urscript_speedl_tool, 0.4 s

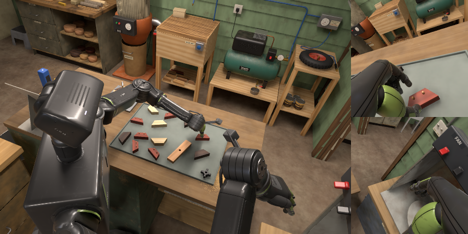R 252 562 312, 0 100 0, 98 0 19, 96, tips 15 -12 123, 21 106 124, 4 106 125, -13 107 122, -28 104 102. L 206 929 916, 23 97 9, -1 9 -100, 23, tips 15 -21 124, 15 -73 125, 6 -44 74, -10 -40 66, -22 -39 59. Base. Camera 991, 5 67 74, 100 -7 0

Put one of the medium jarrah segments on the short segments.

speedl(in_tool([0.000, 0.000, 0.000, 0.00, 0.00, 0.00]), a=5) # right
rq_move(0) # right
set_thumb([0.000, 0.000, 0.000]) # right
set_index([0.000, 0.000, 0.000]) # right
set_middle([0.000, 0.000, 0.000]) # right
set_ring([0.000, 0.000, 0.000]) # right
set_little([0.000, 0.000, 0.000]) # right
speedl(in_tool([-0.011, 0.002, 0.056, 0.02, -0.01, -0.08]), a=5) # left
rq_move(194) # left
set_thumb([0.000, 0.000, 0.000]) # left
set_index([0.000, 0.000, 0.000]) # left
set_middle([0.000, 0.000, 0.000]) # left
set_ring([0.000, 0.000, 0.000]) # left
set_little([0.000, 0.000, 0.000]) # left
set_base([0.000, 0.000, 0.000])
